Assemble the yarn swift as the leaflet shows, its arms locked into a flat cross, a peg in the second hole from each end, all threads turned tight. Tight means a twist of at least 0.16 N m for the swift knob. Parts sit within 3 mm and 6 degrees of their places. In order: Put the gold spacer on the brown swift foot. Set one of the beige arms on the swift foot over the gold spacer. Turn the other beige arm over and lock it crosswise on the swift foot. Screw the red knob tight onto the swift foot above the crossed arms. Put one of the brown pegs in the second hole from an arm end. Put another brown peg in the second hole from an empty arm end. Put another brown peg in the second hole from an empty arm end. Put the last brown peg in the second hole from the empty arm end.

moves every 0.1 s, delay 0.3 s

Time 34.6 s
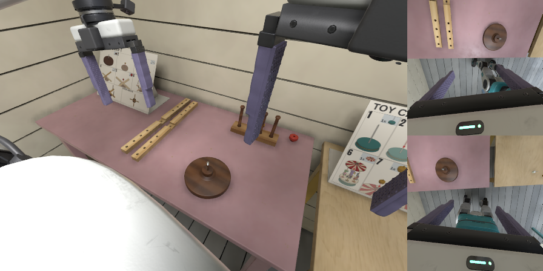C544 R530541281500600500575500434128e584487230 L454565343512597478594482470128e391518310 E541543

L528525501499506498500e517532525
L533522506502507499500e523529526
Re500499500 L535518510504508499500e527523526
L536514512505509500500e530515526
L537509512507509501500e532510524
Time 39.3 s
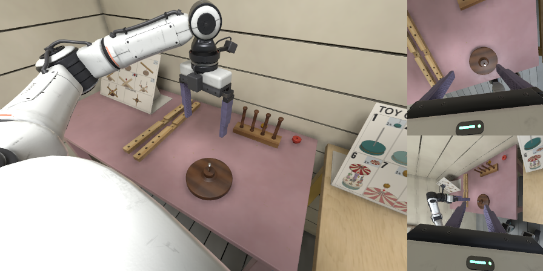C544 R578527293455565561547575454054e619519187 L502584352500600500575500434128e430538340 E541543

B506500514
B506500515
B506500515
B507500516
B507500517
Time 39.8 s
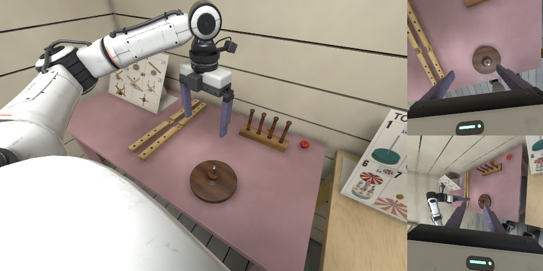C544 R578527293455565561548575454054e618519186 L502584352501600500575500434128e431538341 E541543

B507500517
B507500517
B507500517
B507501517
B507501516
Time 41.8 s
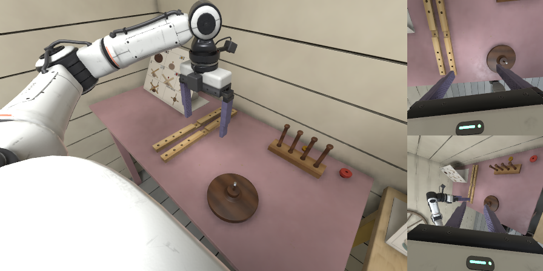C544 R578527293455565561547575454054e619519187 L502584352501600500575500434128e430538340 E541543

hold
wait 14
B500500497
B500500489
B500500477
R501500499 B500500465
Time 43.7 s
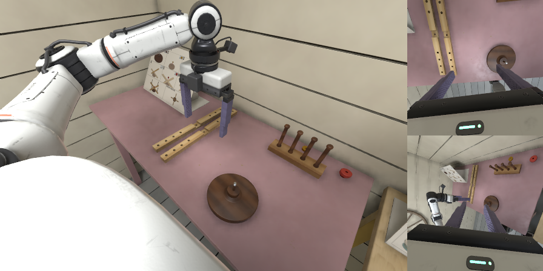C544 R578527293455565561547575454054e619519187 L502584352500600500575500434128e430538340 E541543

L502500499 B500500454
R501500499 B500500444
B500500437
B500500432
B500500428
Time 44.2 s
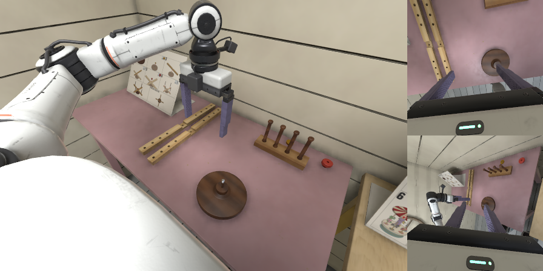C544 R578527293456565561548575454054e618519184 L502584352501600500575500434128e434538342 E541543

B500500425
R500500499 B500500425
B500500428
B500500433
B500500439
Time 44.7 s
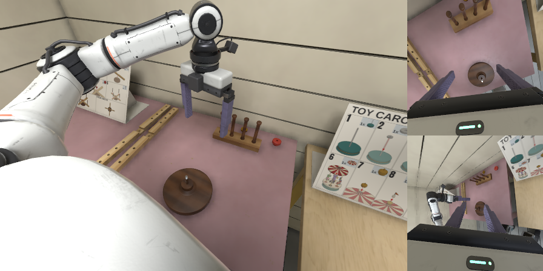C544 R578527293455565561547575454054e619520187 L502584352500600500575500434128e431538340 E541543

B500500447
R500500501 B500500456
R499500501 B500500466
L499500501 B500500478
R499500501 B500500491
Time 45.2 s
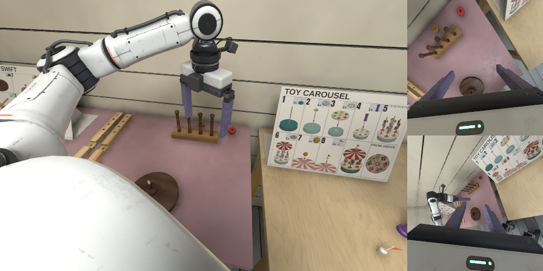C544 R578527293455565561547575455054e618520185 L502584352500600500575500434128e433538341 E541543

hold
L499500500
hold
R500500500
hold
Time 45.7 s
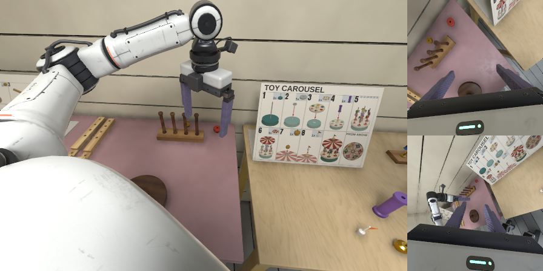C544 R578527293455565561547575454054e619520187 L502584352500600500575500434128e430538340 E541543

hold
L495500514502495500460
L490500530504490500460
L486500541504487499460
L483500547505486499460
L482500549507485499460
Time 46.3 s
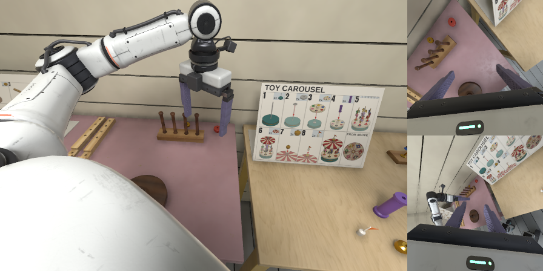C544 R578527293455565561547575454054e619519187 L500584357500600502579501438128e429538340 E541543

L483500550507484498466
L483501550507484498500
L483502550507484498500
L483506549507484498500e503498502
L484512548507485497500
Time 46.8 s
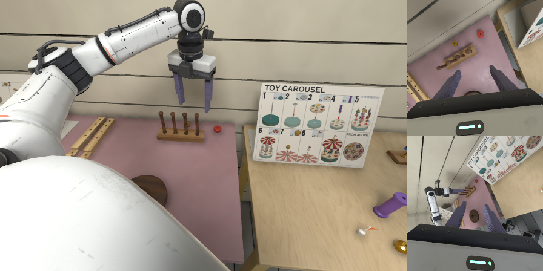C544 R578527293455565561547575454054e619519187 L491584383501599512593503463074e427538339 E541543

L486521544506487497500
L488530538505489497500
L492539527505492498500
L496546515503495499500
L498549506
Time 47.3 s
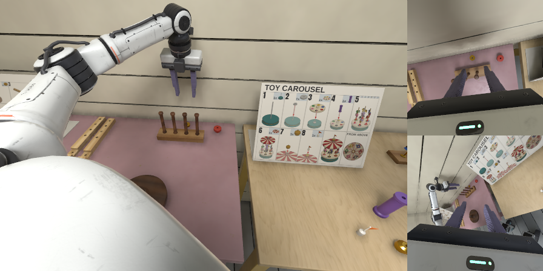C544 R578527293455565561547575454054e619519187 L482592409501598522600501491054e431540340 E541543

L500549502
L501546501e502513498
L501542502e505512499
L501535504e507511499
L500528505501500500500
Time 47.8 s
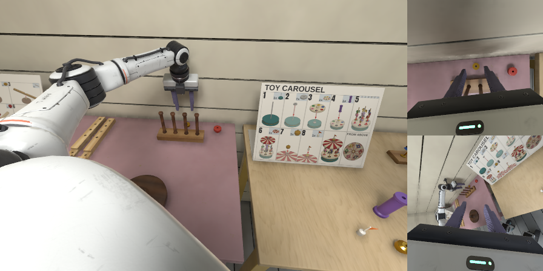C544 R578527293455565561548575454054e619519187 L480617415500597525600500497054e432549340 E541543

L500515504
hold
hold
hold
L500505501
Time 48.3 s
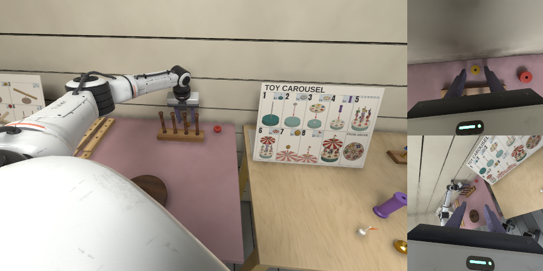C544 R578527293455565561547575454054e619519187 L480632417500597526600500497054e435553340 E541543

L501511502
L501513502
L500510502
L500506501
hold
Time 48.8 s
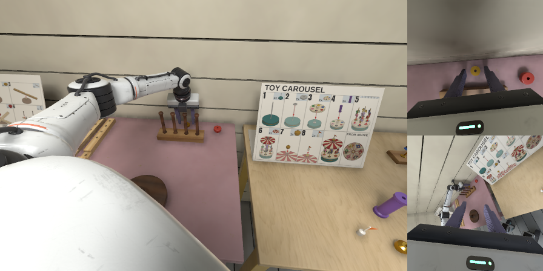C544 R578527293455565561547575454054e619519187 L480635417501597526600500497054e437555340 E541543

hold
L500500500500500500472
hold
hold
hold
hold
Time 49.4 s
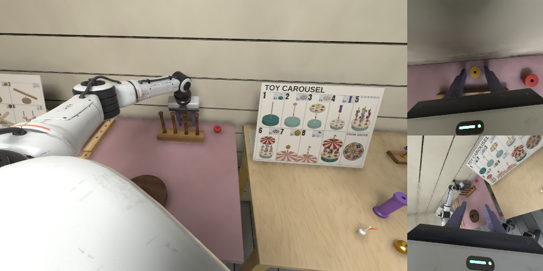C544 R578527293455565561547575454054e619519187 L480637417501597526600500497054e438555340 E541543

hold
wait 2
L500486500
L500470499
L502458496
L504452492499498500500
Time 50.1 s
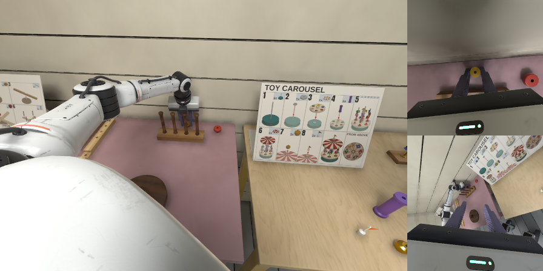C544 R578527293455565561547575454054e619519187 L480635417500597526600500497031e437554340 E541543

L504449491
L504448490500498500500e494480502
L505449488500497500500e495480501
L508452484499497500500
L511457476499498500500
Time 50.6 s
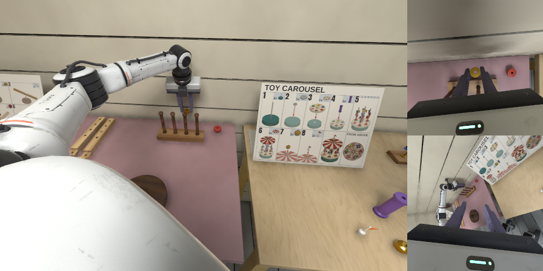C544 R578527293455565561547575454054e619520187 L482609413500596526600500500031e431545340 E541543

L515465468499498500500
L519479461499497500500
L521491457
L519498461499498500500
L515501470
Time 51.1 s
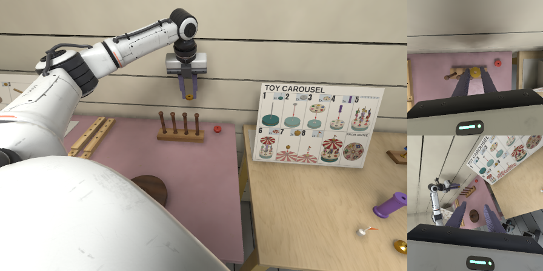C544 R578527293455565561547575454054e619520187 L489588399499597526600500505031e429539340 E541543

L508501483
L503501494
hold
hold
B500500501
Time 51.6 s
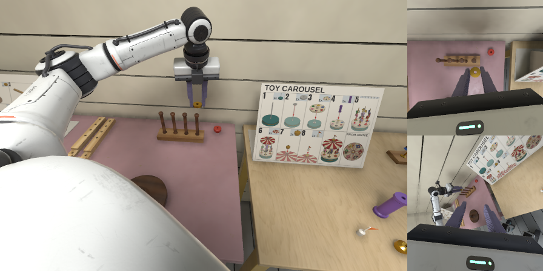C544 R578527293455565561547575454054e619520187 L495587385498597525600500507031e429540340 E541543

B500500507
B500500517
B500500529
R499500501 L498500501 B500500541
B500500552
R499500501 B500500560
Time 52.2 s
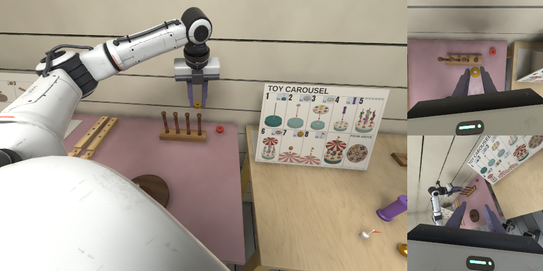C544 R578527293455565561547575454054e619520189 L496587385498597525600500507031e427540339 E541543

L499500500 B500500566
L499500500500499500500 B500500571
B500500574
B500500575
B500500573
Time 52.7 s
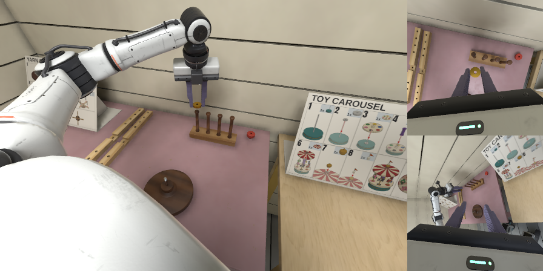C544 R577527294455565561547575454054e620519191 L495587385499597525600500507031e425540338 E541543

B500500569
B500500564
B500500557
B500500548
B500500537
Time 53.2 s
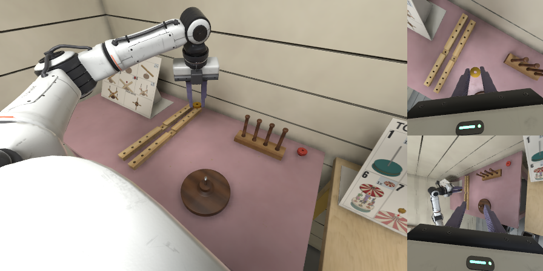C544 R577527294455565561548575454054e620519191 L495587385499597525600499508031e426540338 E541543

L501499499 B500500525
R501500499 B500500513
R501500498 L502500500
L502500500
hold
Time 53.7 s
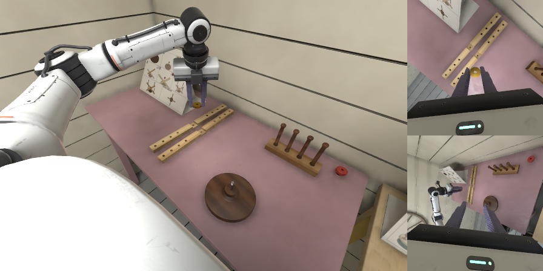C544 R577527294455565561548575454054e619519188 L495587385499597525600500508031e429540340 E541543

hold
L500500500500501500500
hold
hold
L506504488
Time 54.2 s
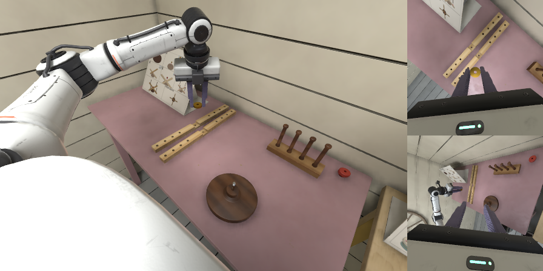C544 R578527293455565561547575454054e619520187 L496587385498597525600500507031e429540340 E541543

L512509475
L517513465500501500500
L520515459500502500500
L520516457
L520515457499502500500
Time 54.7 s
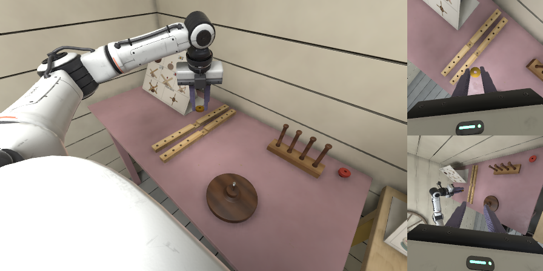C544 R578527293455565561547575454054e619520187 L499590378498597526600500507031e430542340 E541543

L521516457e517507503
L521516458499501500500e519505504
L521516458500502500500
L521515457
L520515457499501500500
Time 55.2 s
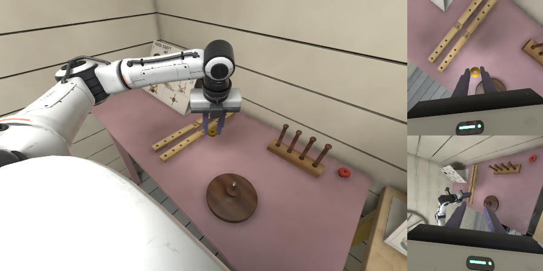C544 R578527293455565561548575454054e619520187 L511600354499597526600500504031e438546342 E541543

L519515459499502500500
L517513466e527506499
L513510474e521497500
L507505486e513493500
L502501495e504497500
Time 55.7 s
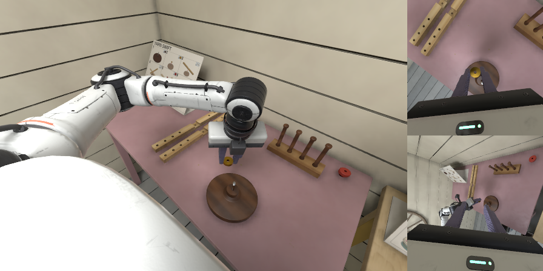C544 R578527293455565561548575454054e619519187 L522607331500597526600500500031e455551342 E541543

hold
hold
L500506494
L499512489
L499513492
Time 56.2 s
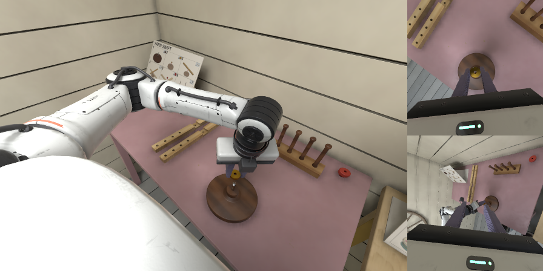C544 R578527293455565561548575454054e619520187 L524610326500597526600500500031e458550342 E541543

L500513497
L500514500
L500513500
L500507500
hold
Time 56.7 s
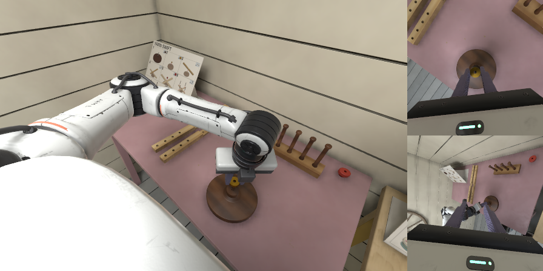C544 R578527293455565561547575454054e619520187 L524616322500597526600500500031e459554341 E541543

hold
L500506500
L500513500
L500515500
L500513500
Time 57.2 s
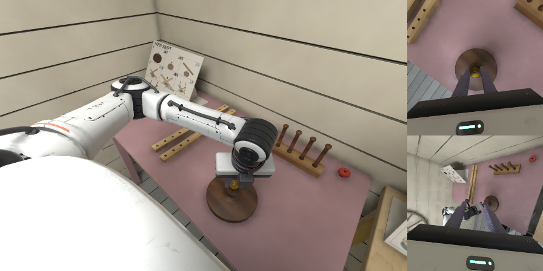C544 R578527293455565561547575454054e619520187 L524619323500597526600500500031e458555341 E541543

L500507500
L500502500
hold
hold
L500500500500500500515
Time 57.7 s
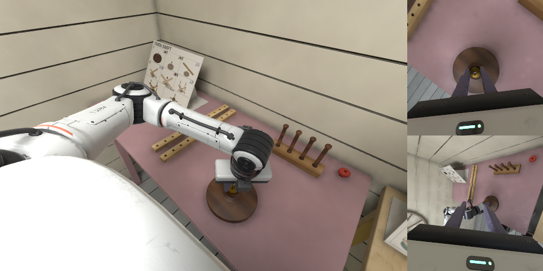C544 R578527293455565561547575454054e619520187 L524625323500597526600500500031e458558340 E541543

hold
hold
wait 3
L500492499500500500508
L500478497
L498470506500503500500
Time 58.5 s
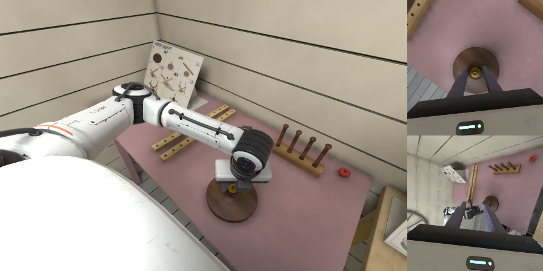C544 R578527293455565561547575454054e619520187 L524625323500597526600500500046e458558340 E541543

L495469524499507501500e482477506
L491474539498510501500
L490482547498512501500
L489490550499512501500
L489494552499512500500
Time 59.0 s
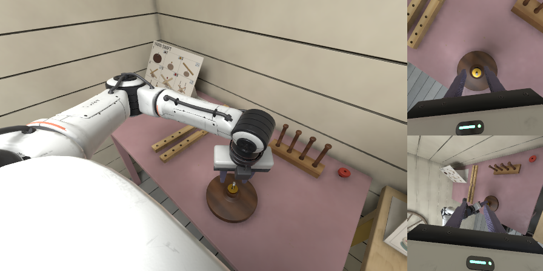C544 R578527293455565561547575454054e619520187 L523612329501597525600500493054e451549343 E541543

L489496552499513500500
L489498552500513500500
L489500552500513500500
L489502552500513501500
L489504551500513500500
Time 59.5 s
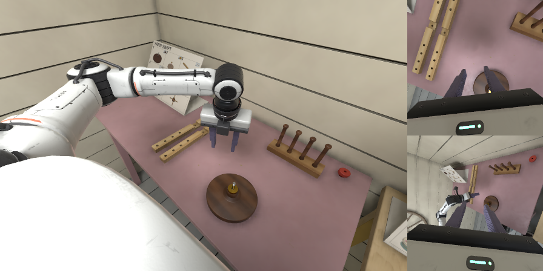C544 R578527293455565561547575454054e619520187 L517607357506598521595500469054e437545341 E541543

L490507551500513500500e501499500
L489512550501513500500e507500502
L491518547501513500500e511503502
L492526543501513500500
L493532538501512500500
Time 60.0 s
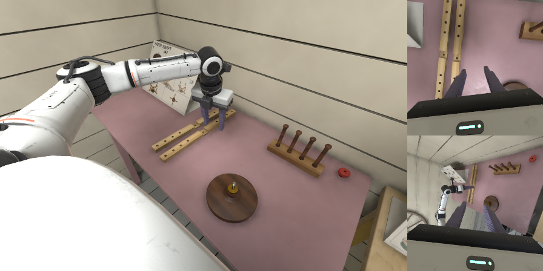C544 R578527293455565561548575454054e619520187 L510610386511598517585500447054e436545341 E541543

L496534529501509500500
L500532518501505500500
L502523509501503500500
L502510503
L501502500501500500500
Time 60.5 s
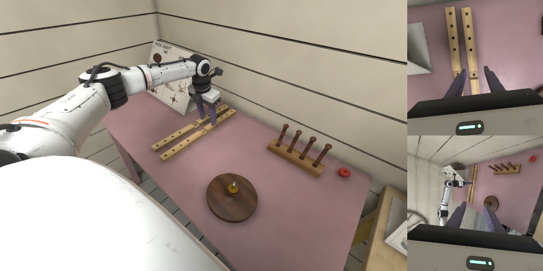C544 R578527293456565561548575454054e619519187 L506625407514598514572499431054e447551342 E541543

hold
hold
L502509500
L503516502
L503518502
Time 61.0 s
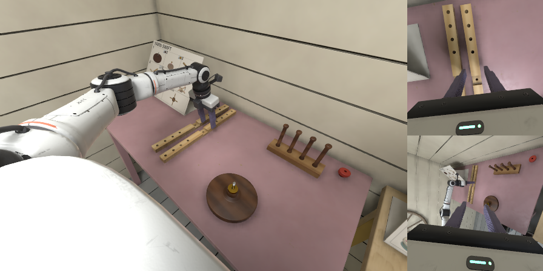C544 R578527293455565561548575454054e619520187 L507629408515598515571500429054e448552342 E541543

L502516502
L501509502
L500503500
hold
L500500500500499500460
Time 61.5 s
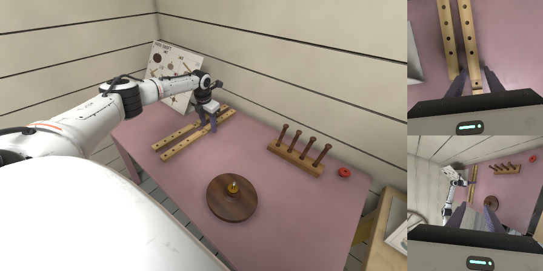C544 R578527293455565561547575454054e619519187 L508637409515598514571500429054e453556341 E541543

L500500501500499500460
L500500500500500500460
hold
L500500500
L500500500500500500468
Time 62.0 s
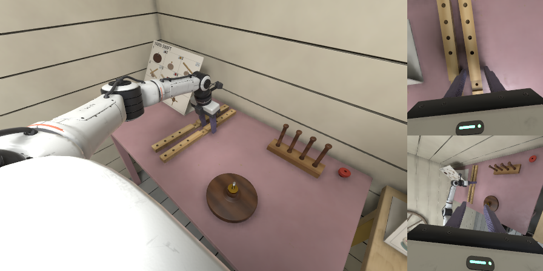C544 R578527293455565561547575454054e619519187 L508637409515598515571500430054e453556341 E541543

hold
hold
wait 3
L501486498500499500500
L501472495500496500500
L502466485499490500500
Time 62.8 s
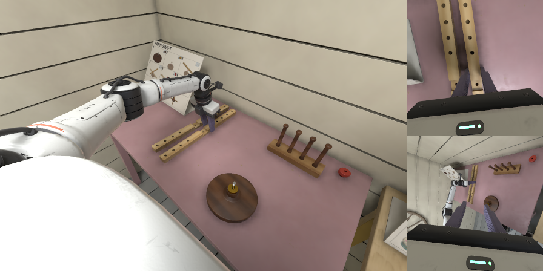C544 R578527293455565561547575454054e619520187 L508637409515598515571500430032e453556341 E541543

L504466476497485501500e483483501
L505469472497483501500e486484501
L506471471497482501500e491487501
L505472471497481501500
L505472471498481501500
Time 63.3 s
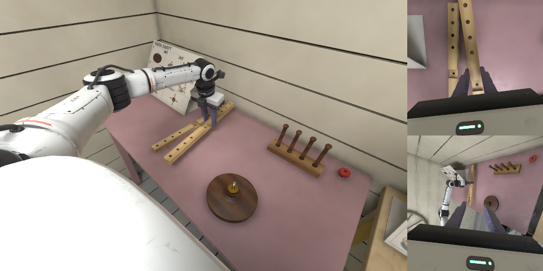C544 R578527293455565561547575454054e619520187 L510621400511598516585499447032e444548342 E541543

L505474471498482501500
L506476471498482500500
L506479470498482500500
L505483469498482501500
L506486469499481501500
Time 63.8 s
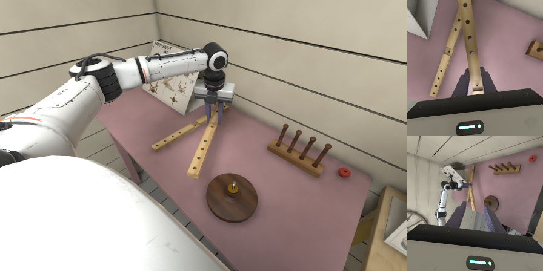C544 R578527293455565561547575454054e619520187 L513606384504599516598499481032e441543342 E541543

L507489469500481501500
L507494468500482501500e507496501
L506499467499482501500
L506503467499482500500
L506507466500482500500
